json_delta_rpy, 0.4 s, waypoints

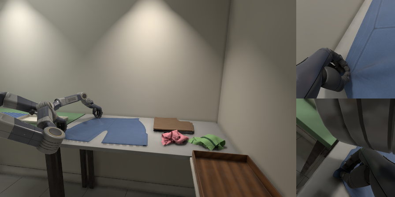R 410 129 796, 0 0 -100, 64 77 0, 0, tips 16 43 122, 19 60 126, 4 57 125, -12 52 122, -28 54 109. L 745 307 794, 4 0 -100, -98 -17 -4, 2, tips 17 -45 119, 21 -59 123, 4 -65 123, -13 -65 122, -28 -67 109. Base. Camera 280 -1049 1259, 58 79 -21, 81 -59 2

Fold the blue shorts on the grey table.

{"right": {"position": {"x": -0.5, "y": -0.3, "z": -2.3}, "rotation": {"roll": -0.1, "pitch": 0.5, "yaw": -0.4}, "thumb": {"thumb_x": 3.7, "thumb_y": 28.4, "thumb_z": -15.5}, "index": {"index_x": 1.0, "index_y": -22.8, "index_z": -9.4}, "middle": {"middle_x": 0.6, "middle_y": -8.4, "middle_z": -4.4}, "ring": {"ring_x": 0.1, "ring_y": -0.9, "ring_z": -0.4}, "little": {"little_x": 0.2, "little_y": 1.3, "little_z": 0.0}}, "left": {"position": {"x": -4.2, "y": -0.5, "z": -7.8}, "rotation": {"roll": 0.0, "pitch": 0.6, "yaw": -0.1}, "grip": 0.23, "thumb": {"thumb_x": -2.0, "thumb_y": 16.0, "thumb_z": 5.6}, "index": {"index_x": 0.0, "index_y": -5.9, "index_z": 2.3}, "middle": {"middle_x": 0.0, "middle_y": -0.9, "middle_z": 2.1}, "ring": {"ring_x": 0.0, "ring_y": -0.1, "ring_z": 0.0}, "little": {"little_x": 0.1, "little_y": 0.5, "little_z": 0.0}}, "base": {"forward": 0.0, "left": -0.1, "turn_left": 0.0}}
